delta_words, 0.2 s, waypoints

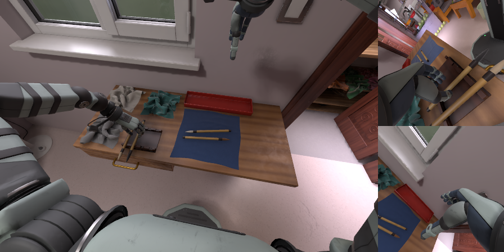R 115 190 388, 0 100 0, 17 0 98, 81, tips 13 -10 103, 18 89 104, 3 90 105, -11 90 102. L -243 560 344, -1 100 -1, -99 -1 16, 28, tips 12 -19 104, 18 -59 105, 4 -59 105, -11 -60 102. Base. Head 10 55. Camera 1409, 0 82 57, 100 0 0

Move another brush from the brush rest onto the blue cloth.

R right 0 tipaway 0 L down 3 away 1 tipaway 0 open 1t500501500i500500500m500500500r500500500 B500500500
